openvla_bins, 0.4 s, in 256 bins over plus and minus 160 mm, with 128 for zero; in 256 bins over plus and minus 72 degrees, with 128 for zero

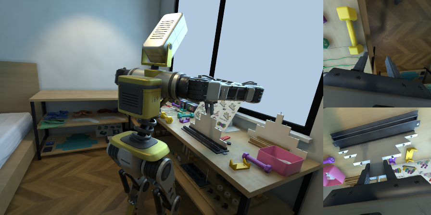R 321 31 1078, 16 92 36, -43 -26 86, 36. L -70 -42 1394, -8 96 26, -99 -5 -11, 50. Base. Camera 471, 8 -96 -25

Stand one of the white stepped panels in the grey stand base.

128 130 129 128 128 128 111 128 128 128 128 128 128 116 128 128 128
